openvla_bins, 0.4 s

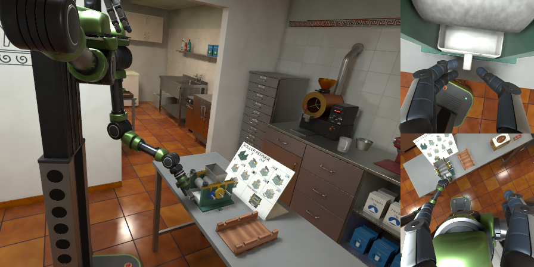R -235 -331 751, 33 86 39, 14 36 -92, 126, tips 0 -75 146, 12 74 147, -12 74 147. L -60 342 1328, 24 78 57, 52 39 -76, 32, tips 0 25 145, 12 -24 146, -12 -24 146. Base. Camera 1666, 10 -93 -34

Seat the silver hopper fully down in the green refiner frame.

127 128 128 128 128 128 255 128 128 128 128 128 128 128 128 128 110 92 100 128 128 128 69 128 128 128 128 128 128 128 128 128 128 128 128
